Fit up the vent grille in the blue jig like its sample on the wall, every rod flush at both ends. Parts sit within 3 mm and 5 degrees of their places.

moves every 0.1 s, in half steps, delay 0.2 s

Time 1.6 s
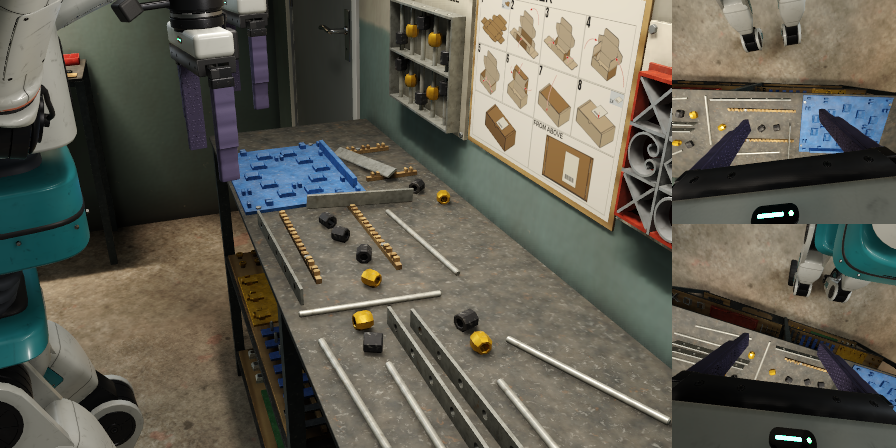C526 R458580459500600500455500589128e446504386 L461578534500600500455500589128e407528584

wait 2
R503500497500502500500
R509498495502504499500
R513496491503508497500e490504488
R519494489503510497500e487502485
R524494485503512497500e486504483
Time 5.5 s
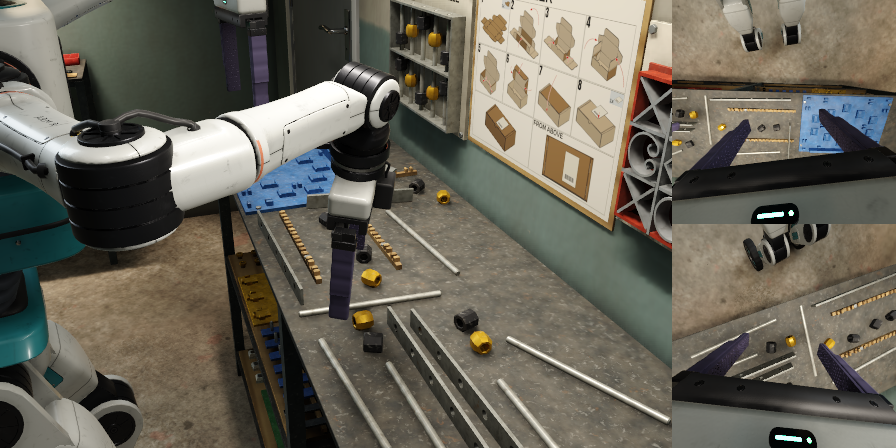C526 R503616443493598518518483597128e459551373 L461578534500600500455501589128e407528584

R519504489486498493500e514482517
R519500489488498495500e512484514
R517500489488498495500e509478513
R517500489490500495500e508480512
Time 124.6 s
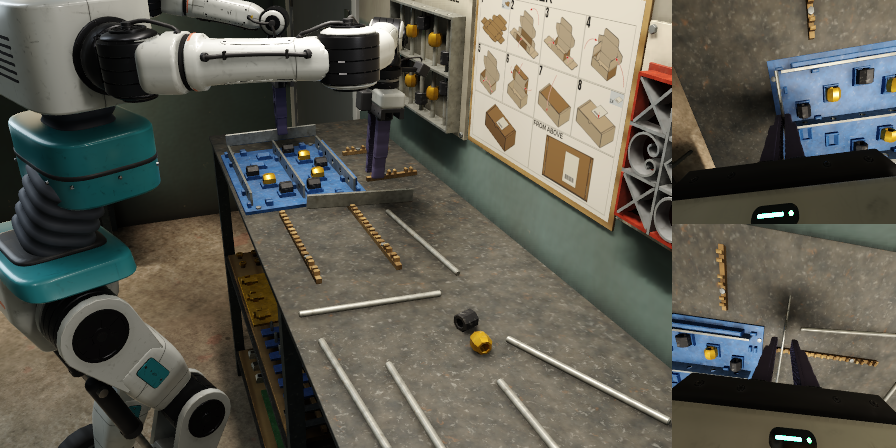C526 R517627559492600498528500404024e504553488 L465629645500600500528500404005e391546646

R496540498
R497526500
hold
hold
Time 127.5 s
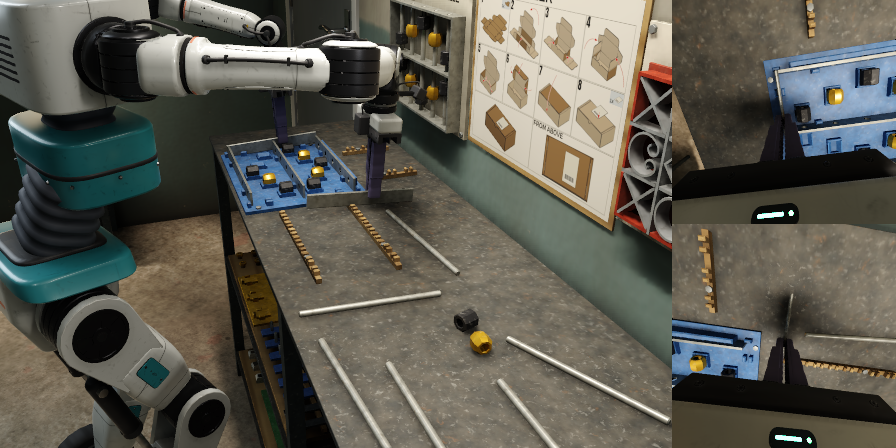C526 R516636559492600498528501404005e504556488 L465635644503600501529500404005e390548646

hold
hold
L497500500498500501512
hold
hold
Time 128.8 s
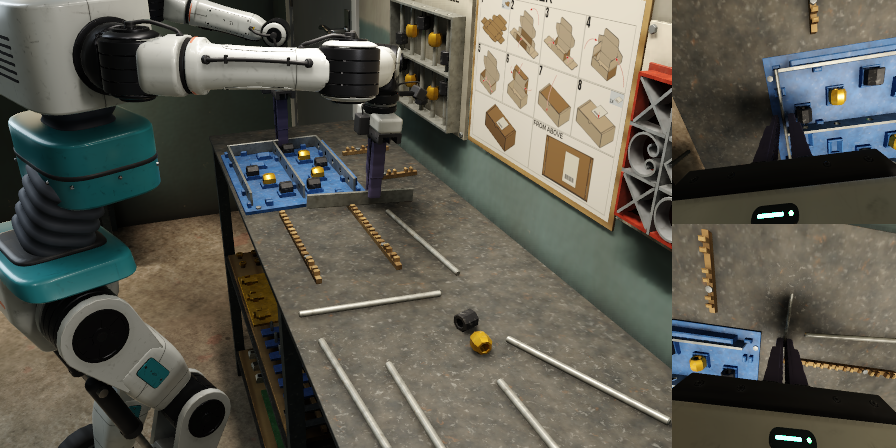C526 R516636559492600498528501404005e504556488 L465636644500600500529500404017e392550645

R500474500 L500482500
R496448501 L500464503
R478426508499500498500 L506452519
R454426513499500498500 L514452538
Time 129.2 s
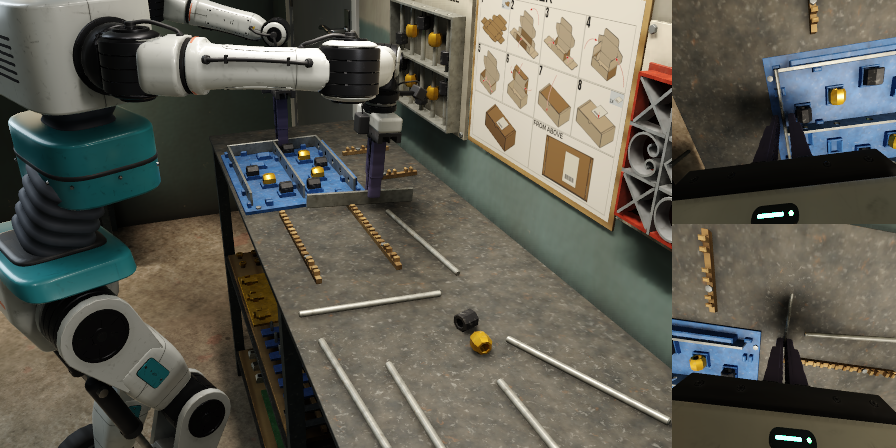C526 R516632559493600498529501404005e504554487 L465633644500600500529500404017e392548645

R426454524500500494500 L518468555
R406488528502500493500e500484516 L520486564
R400510530502498493500 L517496554
R407518527502500496500 L513498536
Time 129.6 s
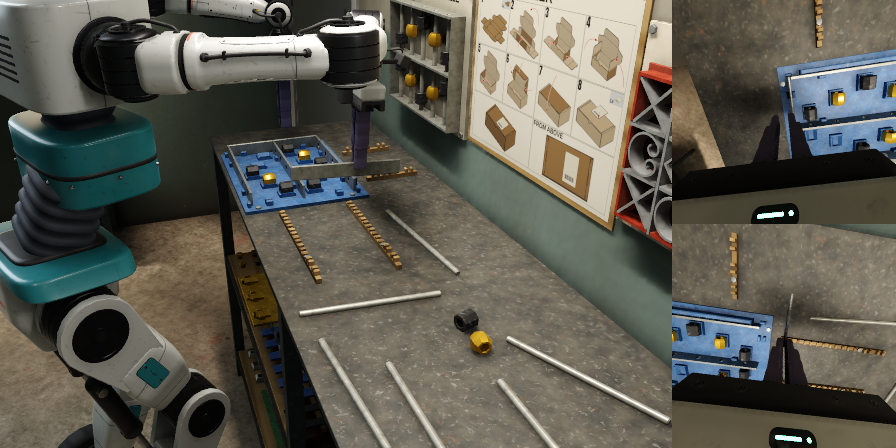C526 R504621562496600499528500404005e504550489 L468625653499600500529500404017e396547642

R441532517502500499500 L506498519
R477540507 L502500506
R496528501
hold
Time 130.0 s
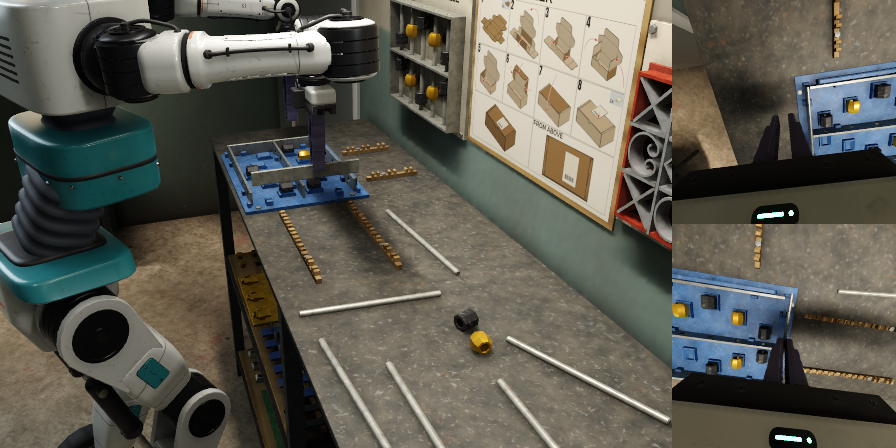C526 R488626567500600500529500404005e504552494 L470625660499600500529500404017e399549640

hold
hold
R503498500502500496500
R504500502502500493500
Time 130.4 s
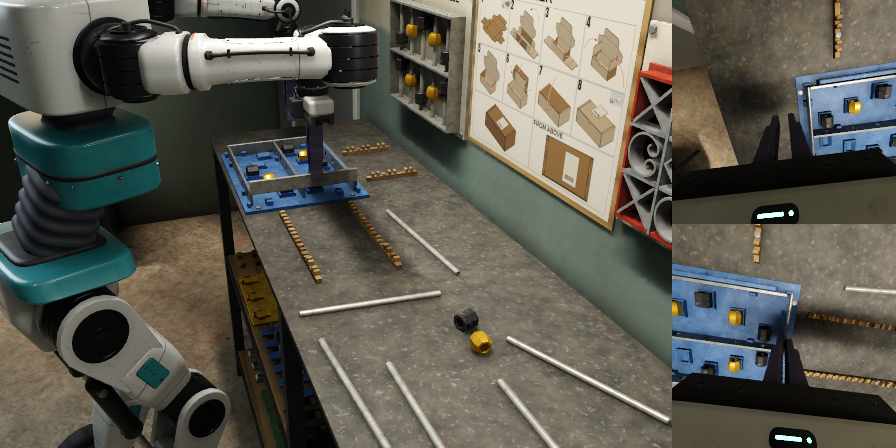C526 R488629567500600500529500404005e504553494 L470625660499600500529500404017e399549640

R504500502502500493500
R503500503502500493500
R500502506
R498506507
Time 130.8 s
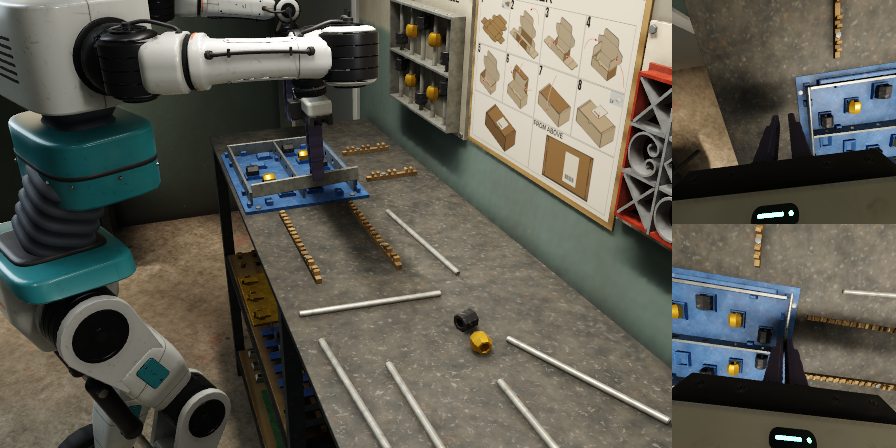C526 R489629567505600502529500404005e504552494 L470625660499600500529500404017e399549640

R498512504
R498514501
R497512500
R497510500
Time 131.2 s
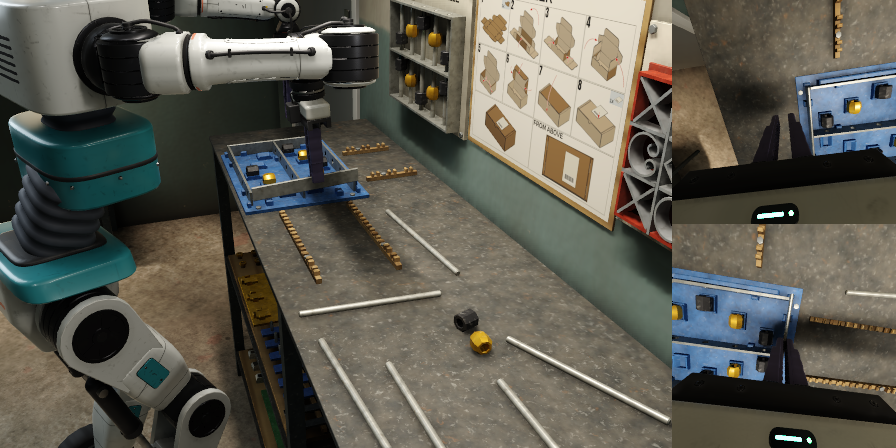C526 R488631568506600502529500404005e504553496 L470625660499600500529500404017e399549640

R493506498
R489502496
R490502498500500503500
R496506498498500507500
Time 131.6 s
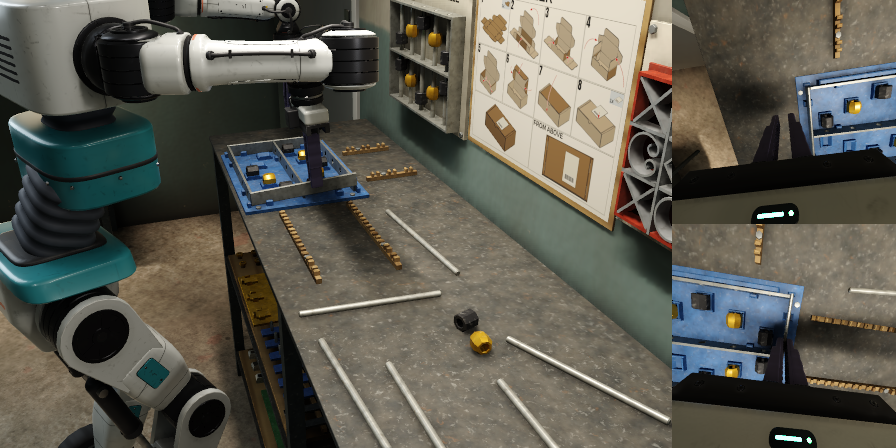C526 R487633568506600502529500404005e504554496 L470625660499600500529500404017e399549640

R497510500496500511500
R499510498498500510500
R499506498
hold
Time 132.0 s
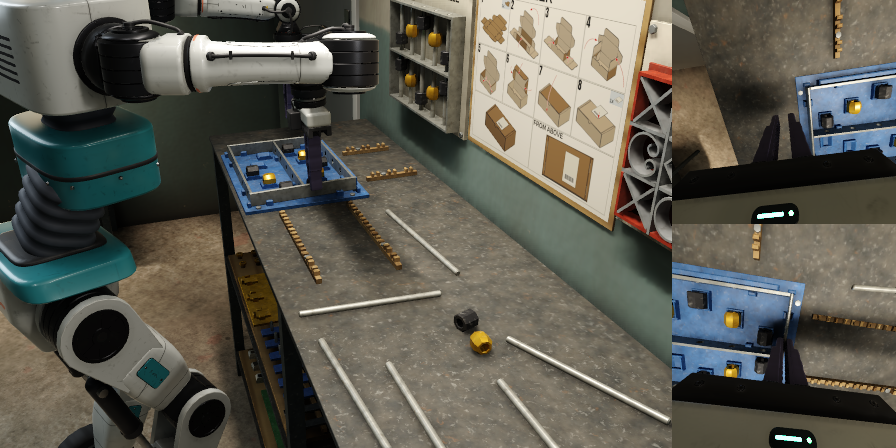C526 R487635568501600500529500404005e504556496 L470625660499600500529500404017e399549640

R497500500498500501500
hold
hold
R497500500500500500512
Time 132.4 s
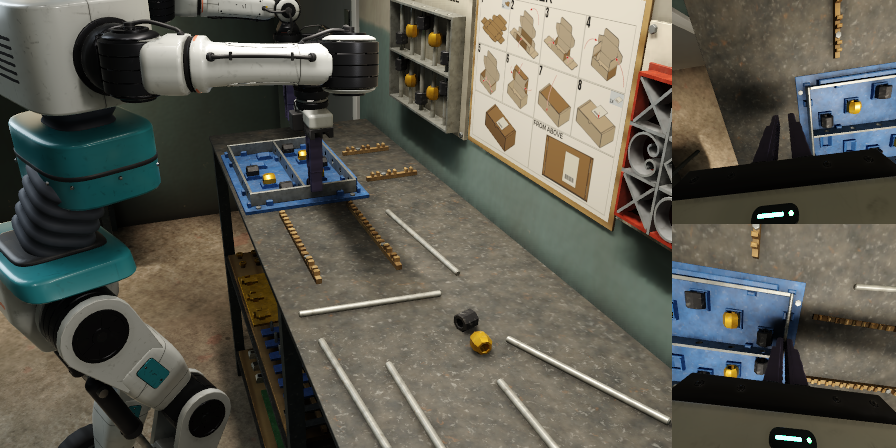C526 R487635568500600500529500404005e504556496 L470625660499600500529500404017e399549640

hold
hold
hold
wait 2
R502502499
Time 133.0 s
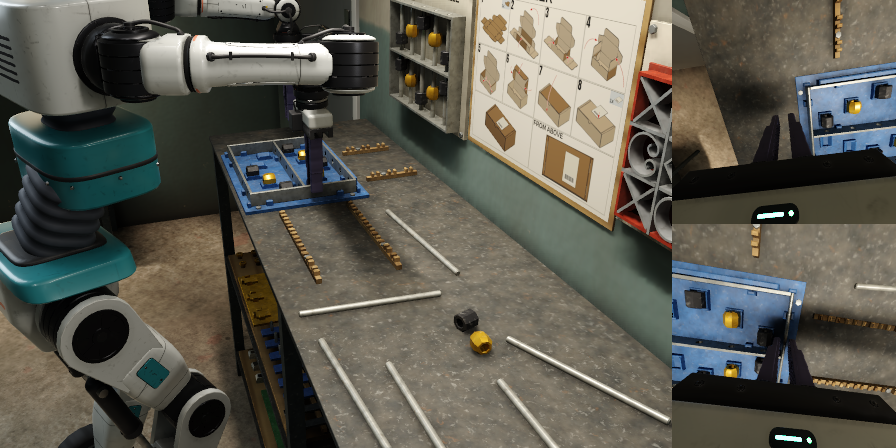C526 R487635568500600500529500404017e504556496 L470625660500600500529500404017e399549640

hold
hold
hold
R500476500
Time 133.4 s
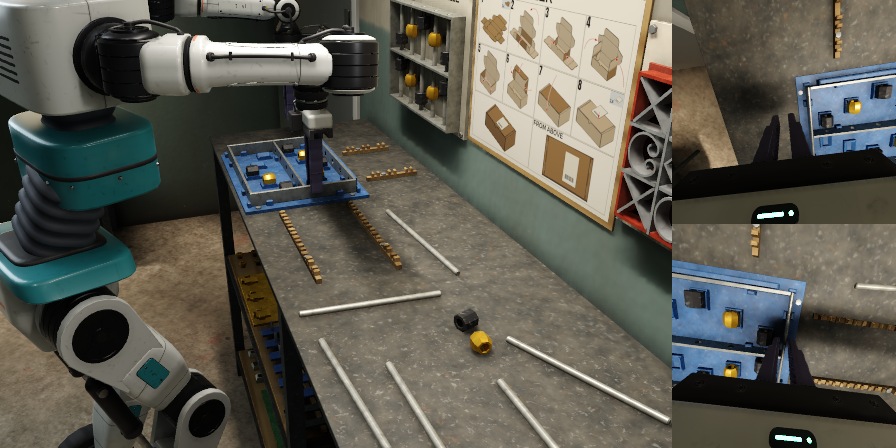C526 R487636568500600500529500404017e504556496 L470625660500600500529500404017e399549640

R503454495500498500525
R516452466500488500500
R530464433500478500500
R541478412500472500500
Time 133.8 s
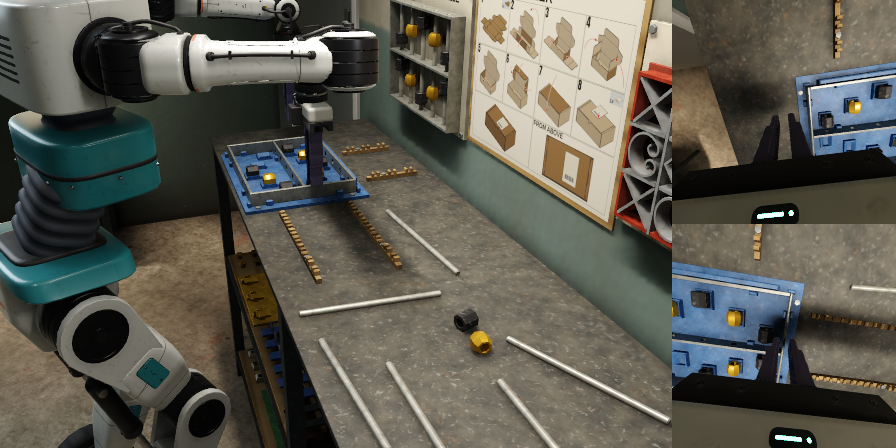C526 R488629567500600500530500405020e504553492 L470625660500600500529500404017e399549640

R545488404500470500500e484492401
R543494403498468501500e477492399
R543496403498468501500
R545496401498468501500
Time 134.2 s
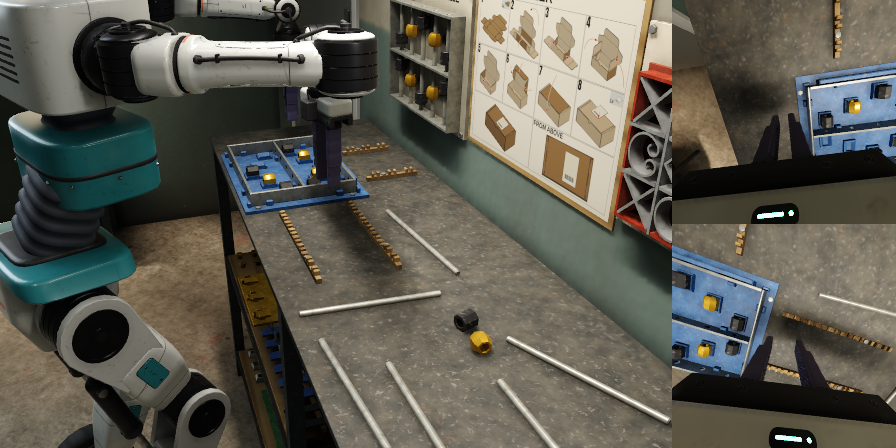C526 R496625547500600500550500413042e501551470 L470625660500600500529500404017e399549640

R546496403500468500500
R546498403499468498500
R545498401499468498500
R545498401497468500500
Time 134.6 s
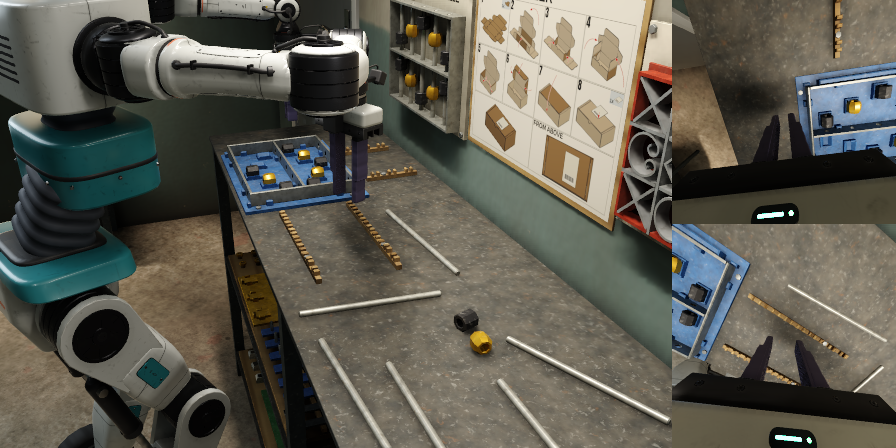C526 R506624526499600501569501428042e492552450 L470625660500600500529500404017e399549640

R545500404497468500500
R545500404500468500500
R545502401500468500500
R545502401499466498500
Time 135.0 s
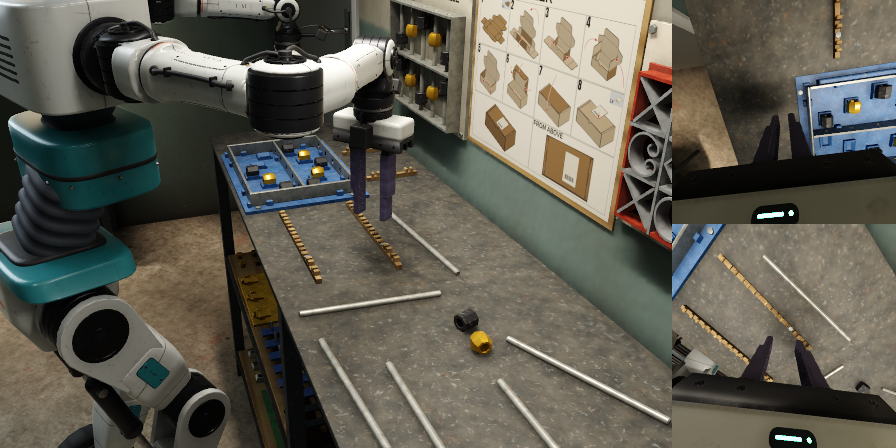C526 R516624505499600500584500446042e481553436 L470625660500600500529500404017e399549640

R546504403499466498500
R545504404499468498500e469506479
R545506404499468498500e473506484
R545506401500468500500e480504488
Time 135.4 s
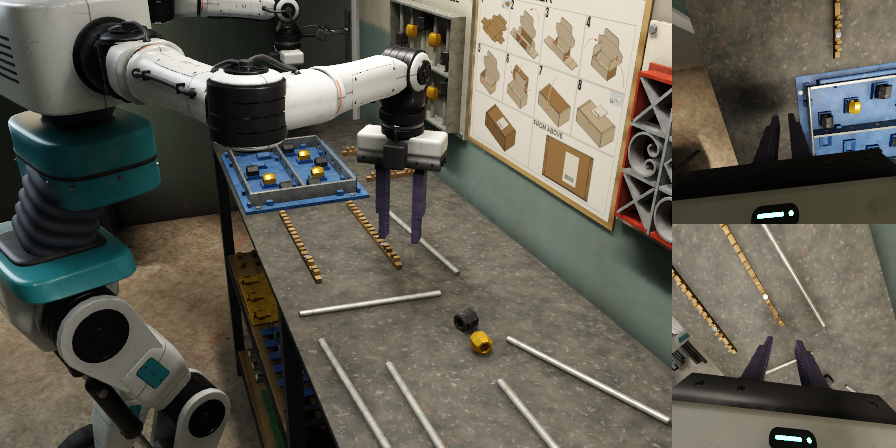C526 R526624483500600500595501468042e472554429 L470625660500600500529500404017e399549640

R545506401500468500500e488502492
R545508404499468498500e495502497
R545508404499468498500e500500500
R544508407499468498500e507500505
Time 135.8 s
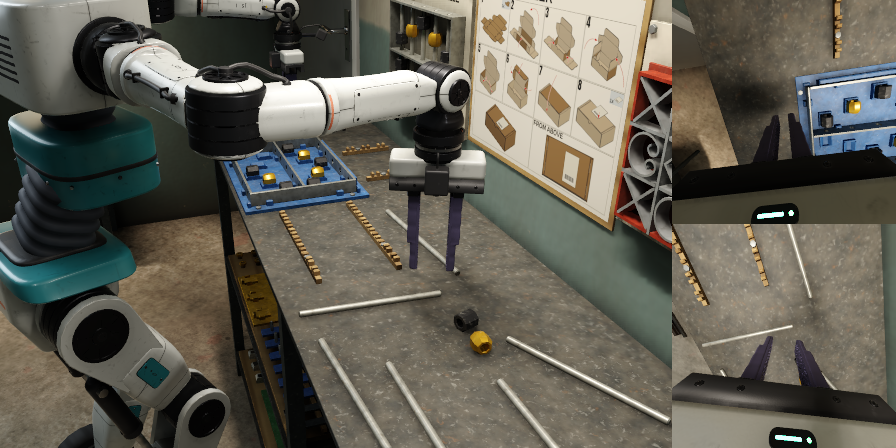C526 R536626462499600501600501492042e469555427 L470625660500600500529500404017e399549640

R541508412497470500500
R533504430497476500500
R522502452499482498500
R512502477
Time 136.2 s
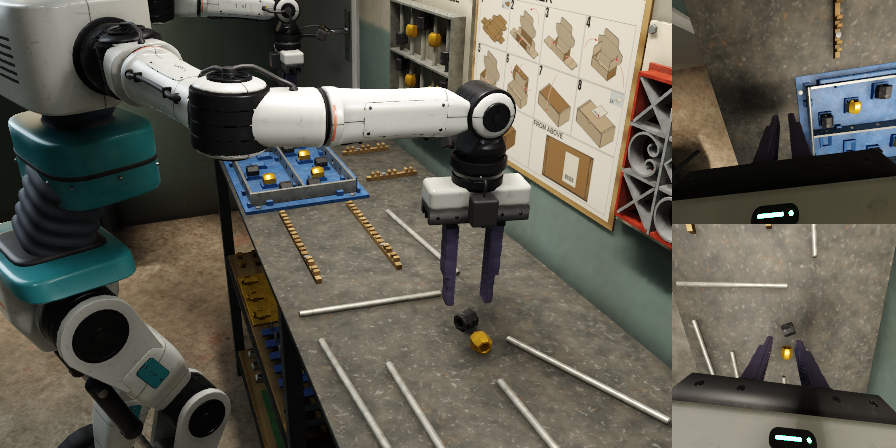C526 R545627442499600501599501514042e472554429 L470625660500600500529500404017e399549640

R505500493
hold
hold
R498518501499498498500
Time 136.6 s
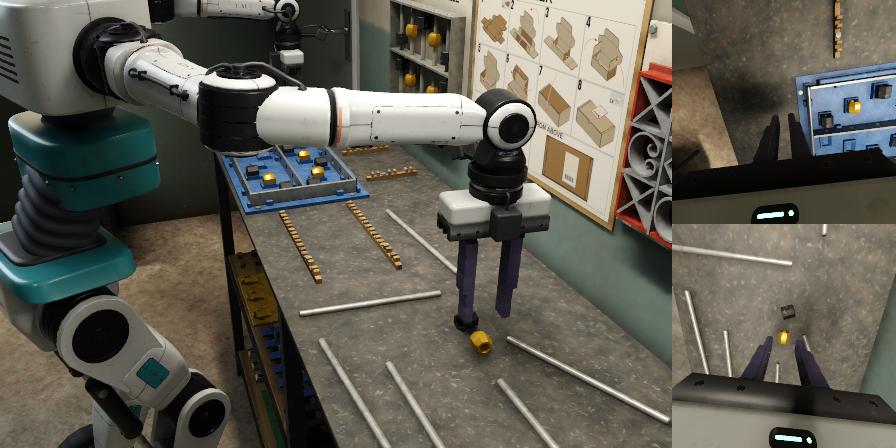C526 R547628437500600500598500520042e473554430 L470625660500600500529500404017e399549640

R498534501
R500542500
R500542500
R500534500
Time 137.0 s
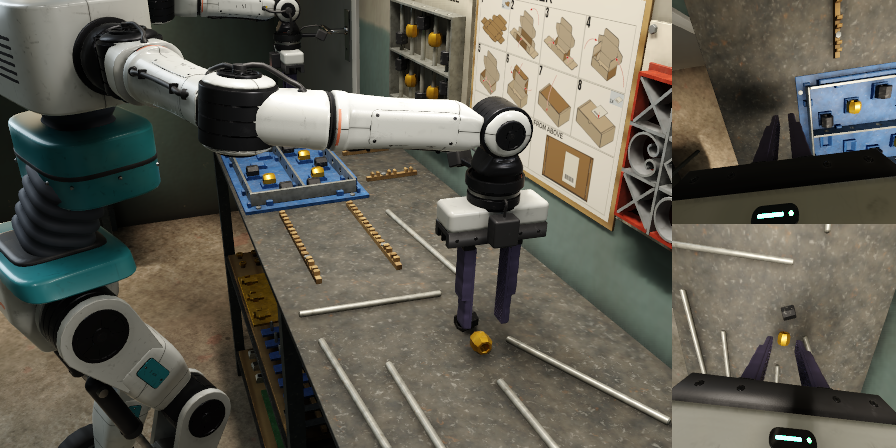C526 R547632437500600500598500521042e473554430 L470625660500600500529500404017e399549640

R500526500
R500514500
hold
hold
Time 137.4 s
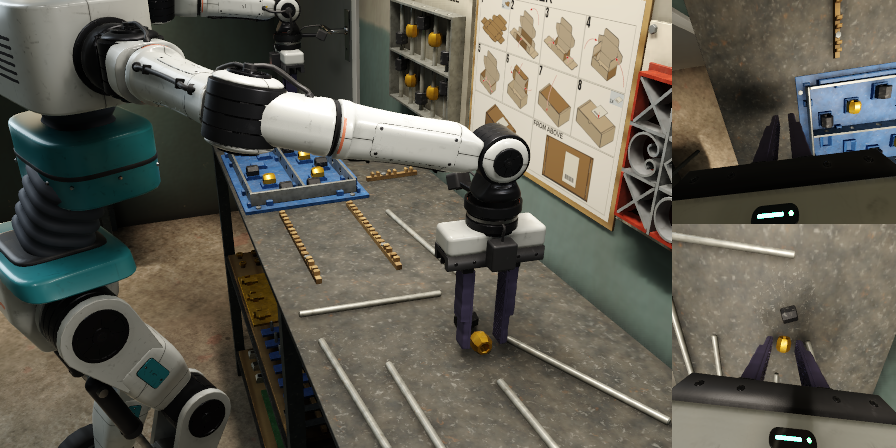C526 R547639437500600500598500521042e474554431 L470625660500600500529500404017e399549640

R500500500500500500460
R500500500500500500460
R500500500500500500460
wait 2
R500500500500500500474
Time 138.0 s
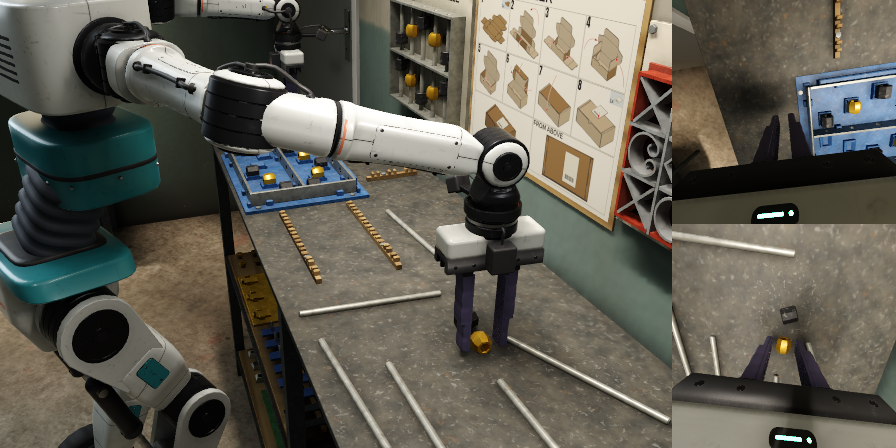C526 R547639437500600500598500521026e474554431 L470625660500600500529500404017e399549640

hold
hold
R500474500
R498448504
R488430520500506500500
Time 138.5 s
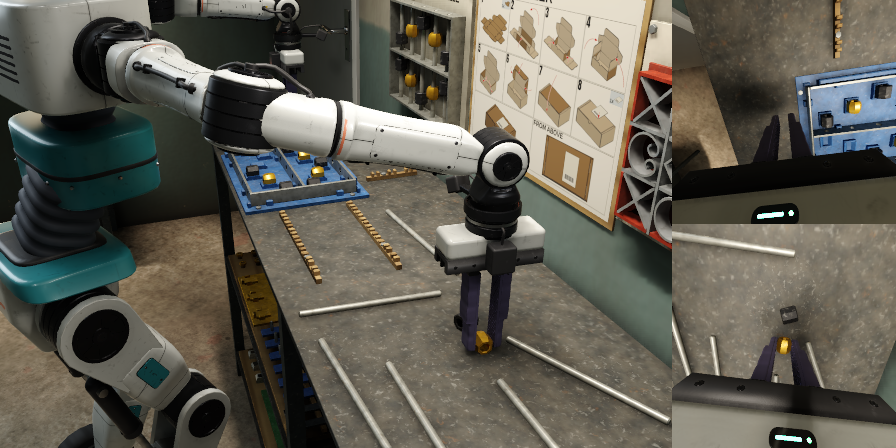C526 R547638437500600500598500521025e473554430 L470625660499600500529500404017e399549640

R478428539500510500500
R465450567500516500500e480506488
R453480590501522502500e482510491
R448496599501524502500
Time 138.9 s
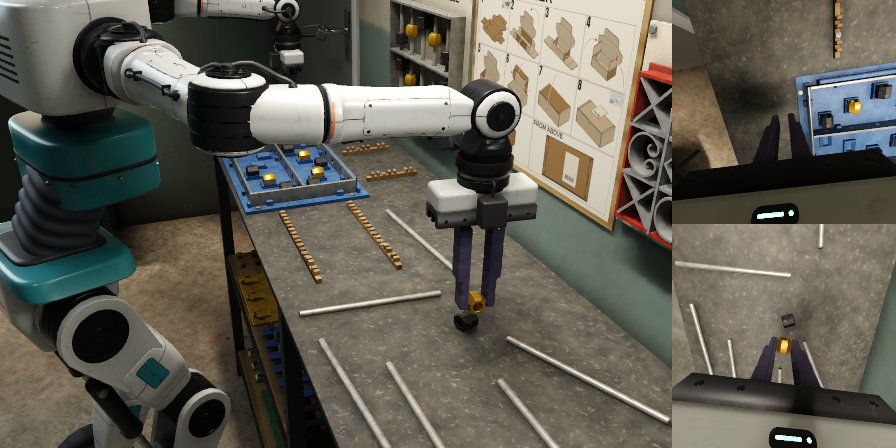C526 R542624446501600500599499513025e469554427 L470625660499600500529500404017e399549640

R448498599501522502500
R447498598501524502500
R447498601501524502500
R447496601501524502500
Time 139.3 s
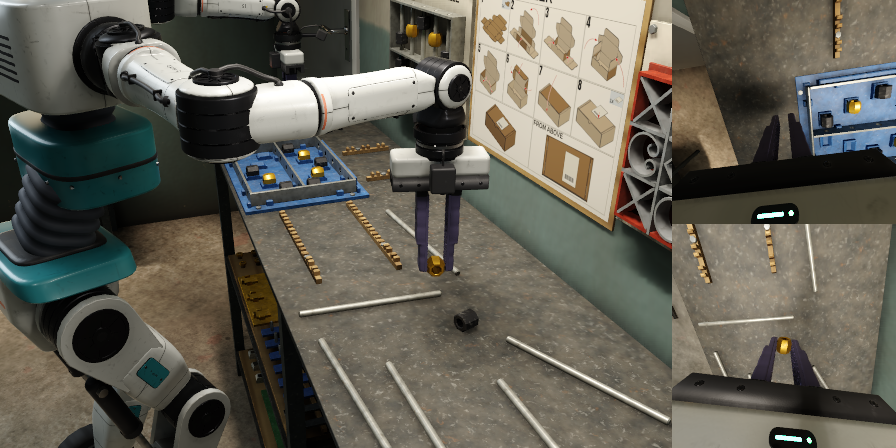C526 R531623467501600499600499495025e468554426 L470625660499600500529500404017e399549640

R447496601501524502500
R448498599501524502500
R448498599501524502500
R448498599503524500500
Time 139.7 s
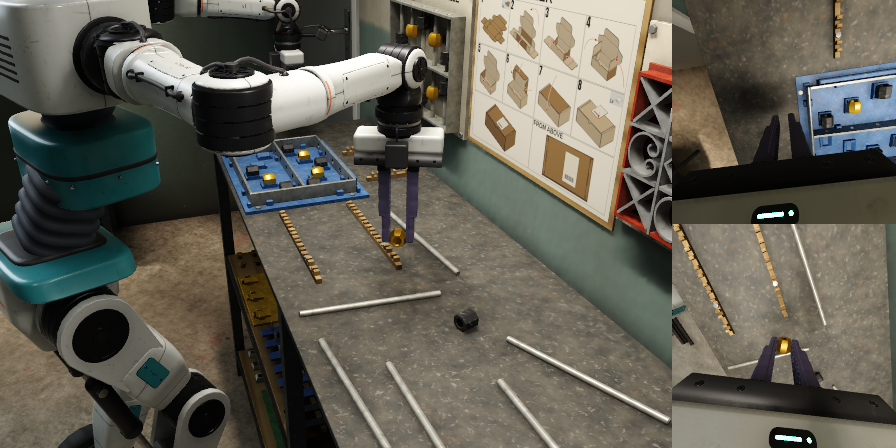C526 R519622489501600499597499478025e474553430 L470625660499600500529500404017e399549640

R448498599503524500500
R447498598501524502500
R447498598501524502500e556492563 Le499500498
R450498598501524502500e555492571
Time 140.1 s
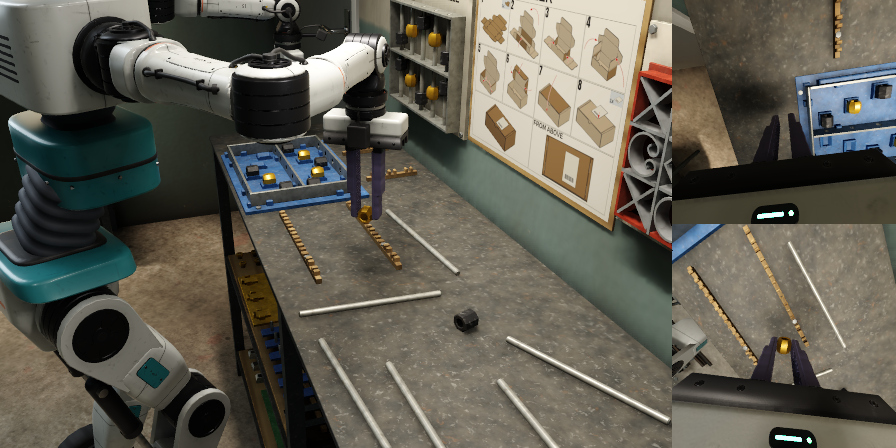C526 R508622511500600499592500461025e484553440 L470625660499600500529500404017e399549640

R450498598502524499500e553490581
R447502598500524500500e551492585
R448500599501524502500e546492597
R448500599501524502500e540494605
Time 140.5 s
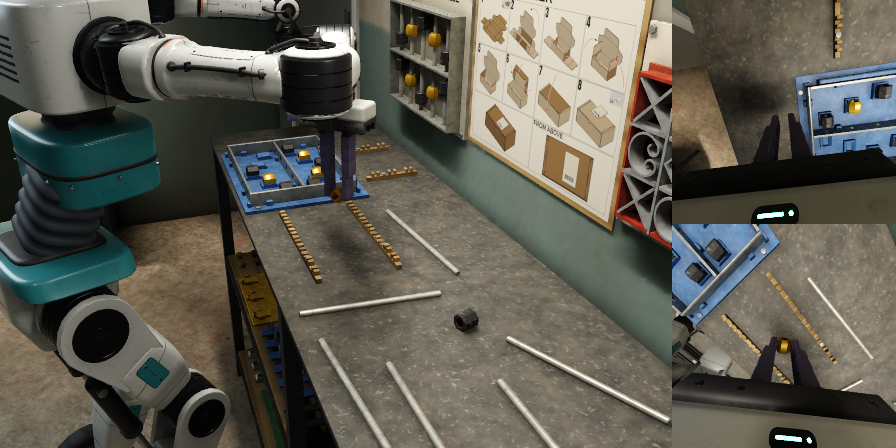C526 R496622532500600499584499445025e496551458 L470625660499600500529500404017e399549640

R450500598502526499500e531494607
R450502598502524499500e522494610
R448502599503524500500
R448502599503524500500
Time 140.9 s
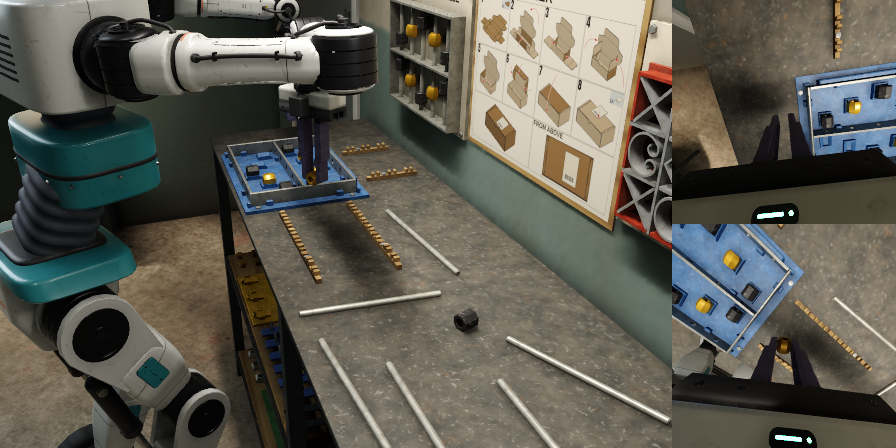C526 R485622554500600499572499431025e504550482 L470625660499600500529500404017e399549640

R447504598501524502500
R448504597500524500500
R448502597502524499500
R448502599503524500500
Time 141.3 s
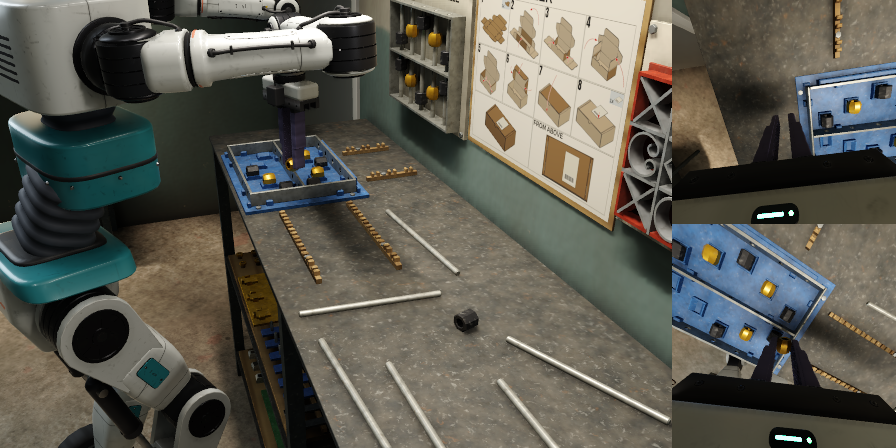C526 R474623576500600499558499419025e503550507 L470625660499600500529500404017e399549640

R448504599503524500500
R448504597502524499500e454496597
R448504597502522499500
R450506595503522500500
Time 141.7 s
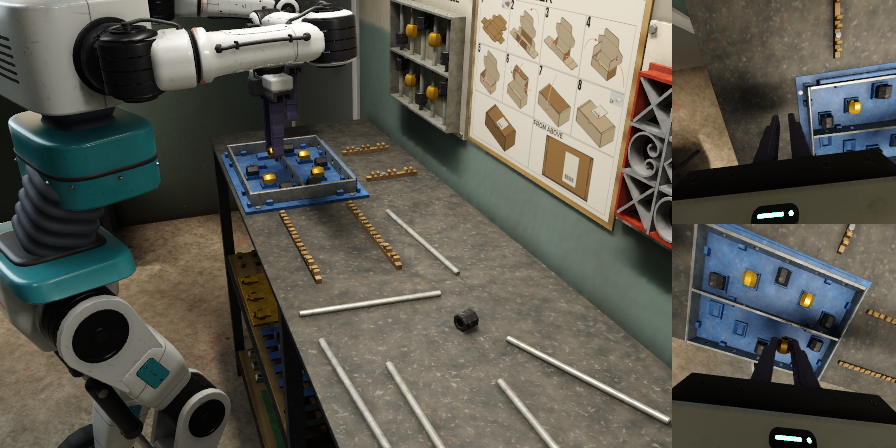C526 R462624597500600499542499409025e494551530 L470625660499600500529500404017e399549640

R455514586503520500500
R474530553502512499500
R491540521502504499500
R501528504
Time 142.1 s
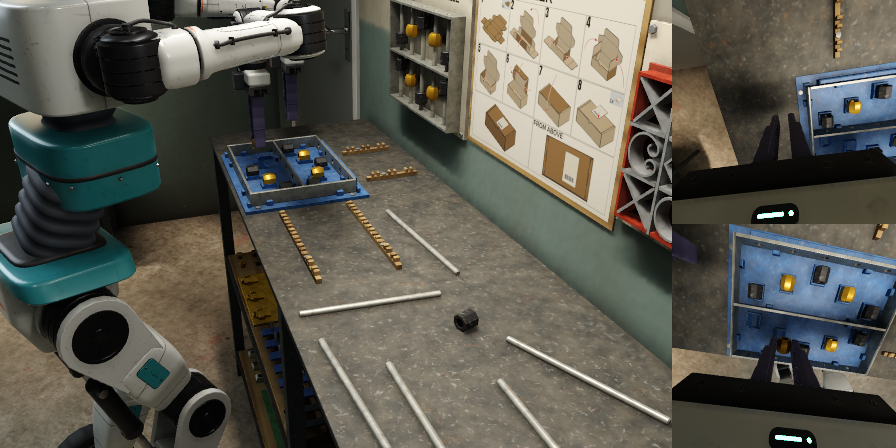C526 R453627614500600499529499404025e482553546 L470625660500600500529500404017e399549640

hold
hold
hold
R502512499
R502526499500502500500
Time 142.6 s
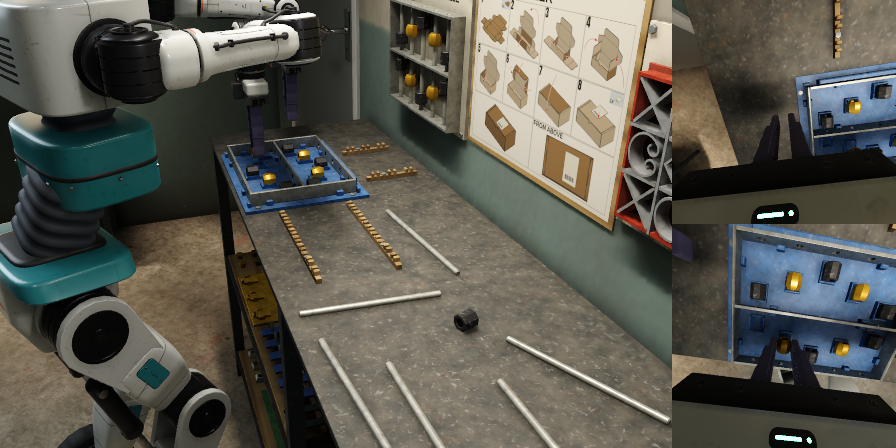C526 R453631615500600500529500404025e482555546 L470625660500600500529500404017e398549640

R502530499
R500524497
R499512498
hold
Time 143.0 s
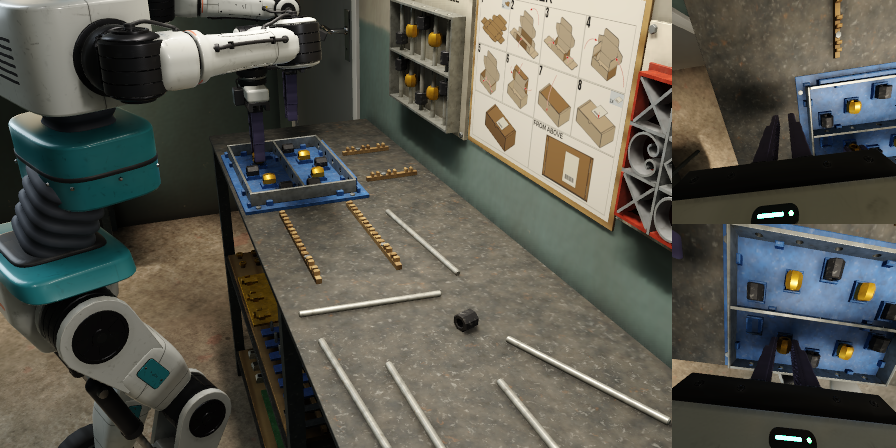C526 R453636615500600500528500404025e482558546 L470625660499600500529500404017e398549640

hold
R500502500500500500511
hold
hold
hold
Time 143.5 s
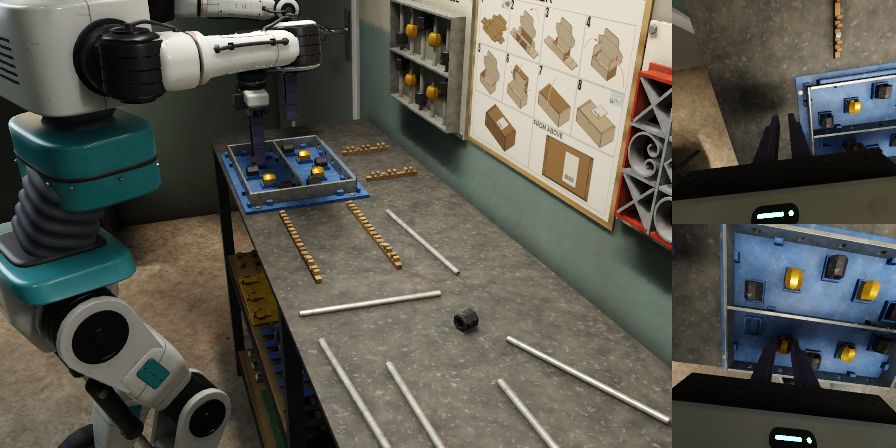C526 R453637614500600500528500404031e482558546 L470625660500600500529500404017e398549640

hold
hold
R500474500
R503450495500498500486
R513444466
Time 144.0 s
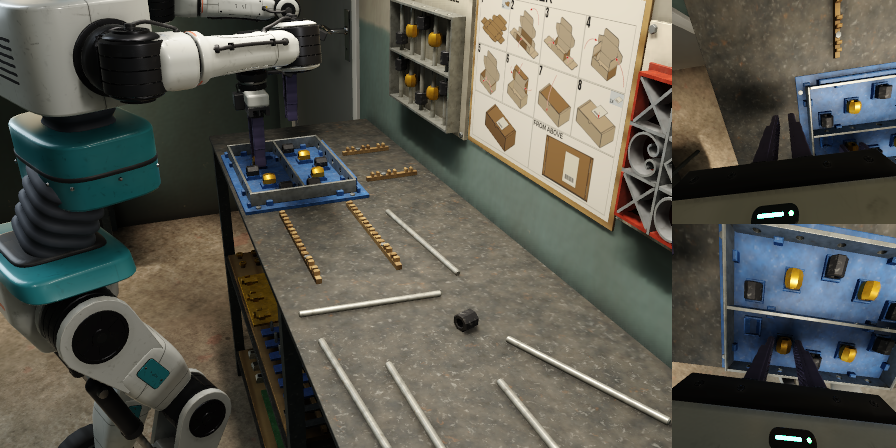C526 R453635614500600500528500404037e482557546 L470625660499600500529500404017e398549640

R524456432
R533472409500502500500
R537488398
R538496394498502501500
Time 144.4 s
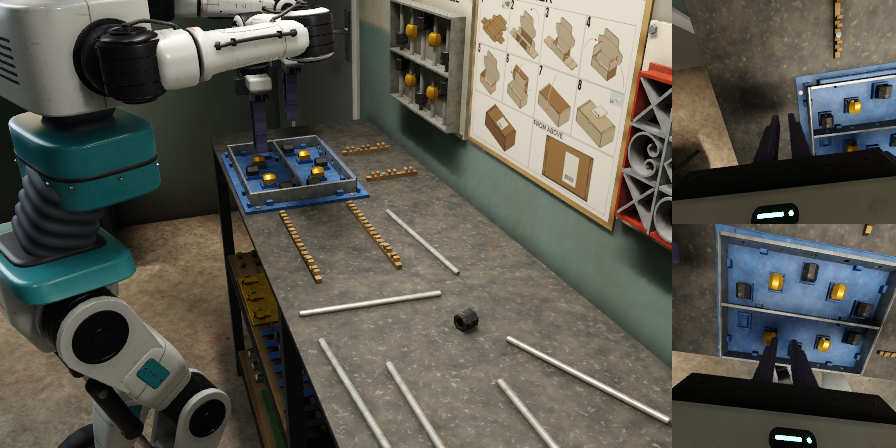C526 R458625602501600501529500404023e491551535 L470625660500600500529500404017e399549640

R537496392
R537496392
R540498393497502500500
R540498393
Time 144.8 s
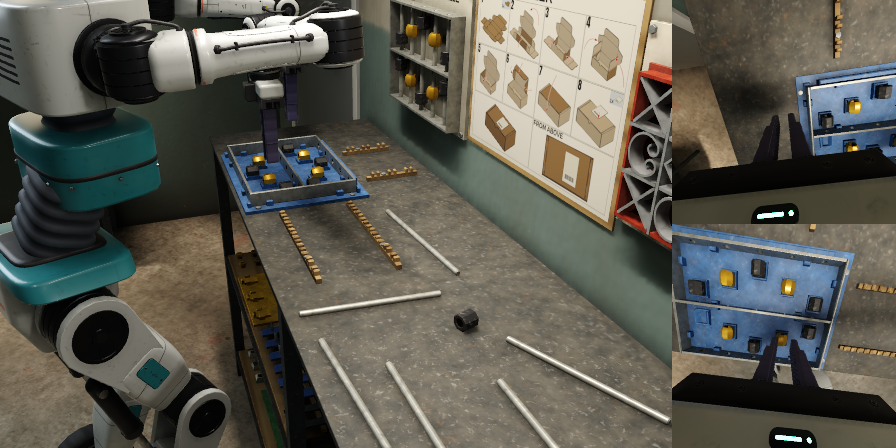C526 R466624579500600501528501404023e501550513 L470625660500600500529500404017e398549640

R537498392
R537498392498502501500e500492382
R537498392e488494378
R538500394497502500500
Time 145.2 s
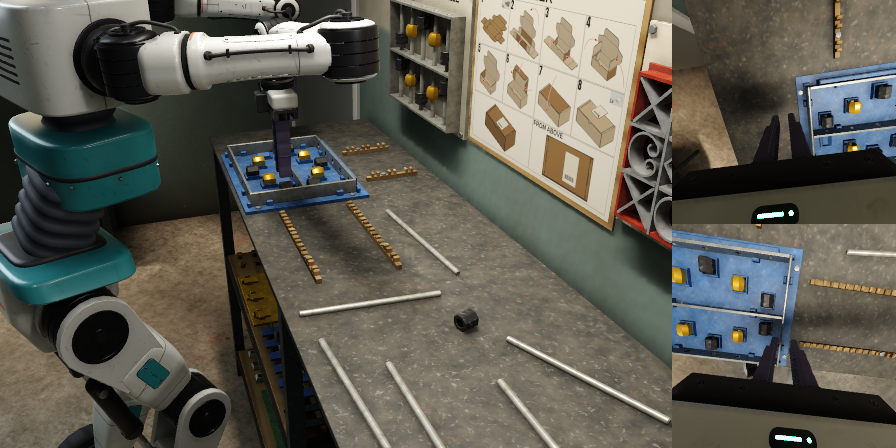C526 R474624556500600501526501404023e504550487 L470625660500600500529500404017e399549640

R538502394
R538500394
R535500394498502501500
R537502395
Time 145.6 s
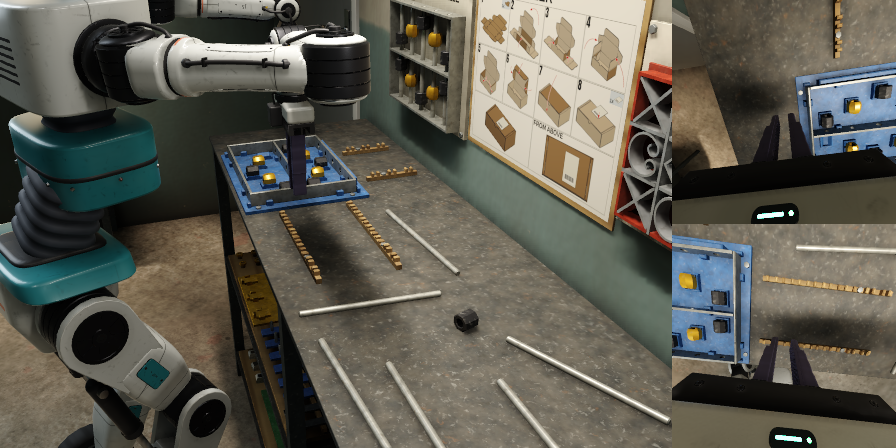C526 R482624533500600501525501403023e497551459 L470625660500600500529500404017e398549640

R538504394
R538504394497502500500
R538504394
R538504394
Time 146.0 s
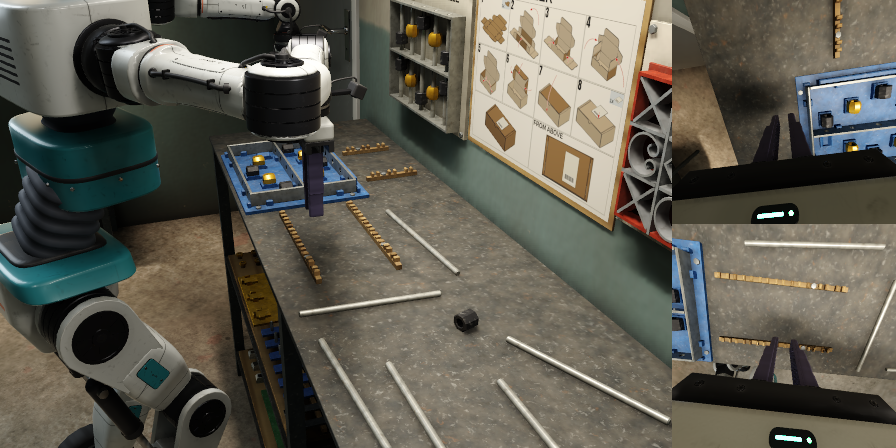C526 R490624509500600501524501403023e479554435 L470625660500600500529500404017e398549640

R537504395499502498500
R537504395e418506457
R538506397e426512466
R537506398
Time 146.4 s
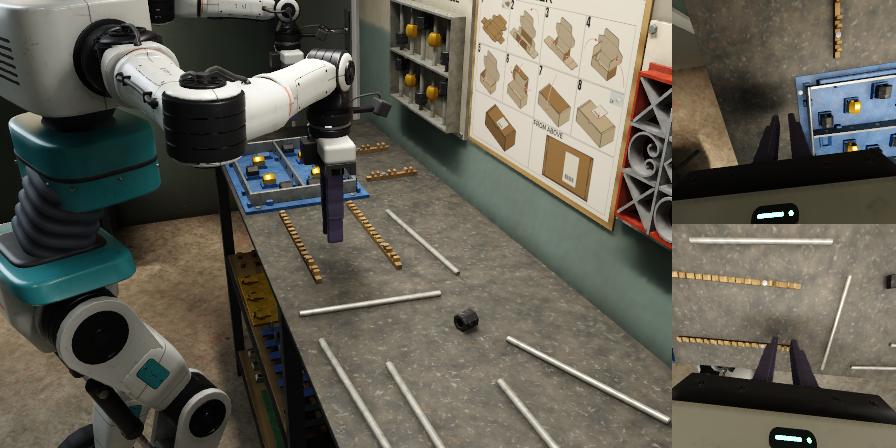C526 R498625486500600500523500403023e460555422 L470625660500600500529500404017e398549640

R535508405498502501500
R524518435
R511528467499500498500
R505520488
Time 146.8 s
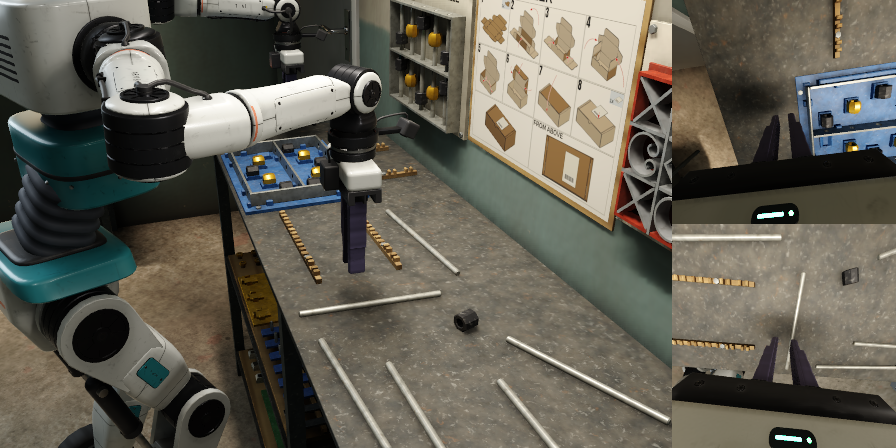C526 R505627467499600501522501402023e449556418 L470625660500600500529500404017e399549640

hold
R500500500
hold
R500504500
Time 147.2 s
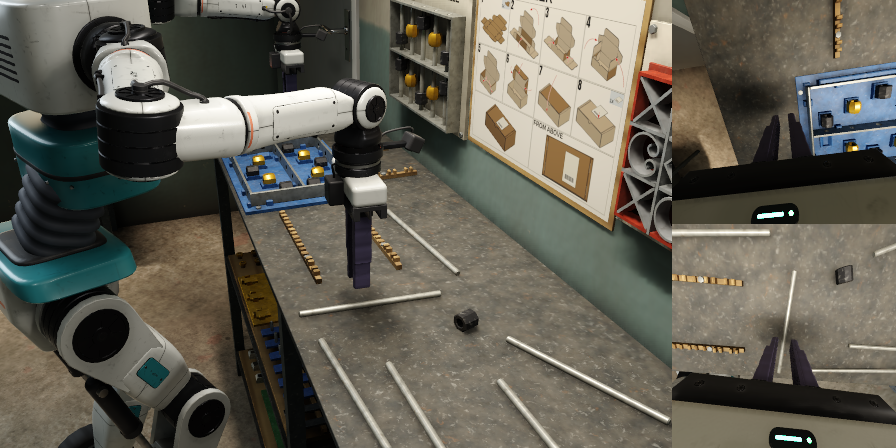C526 R506630465500600500522500402023e448556418 L470625660500600500529500404017e399549640

R500516500
R500532500e500508500
R499542498e504506502
R500542500e507498502 L500500500
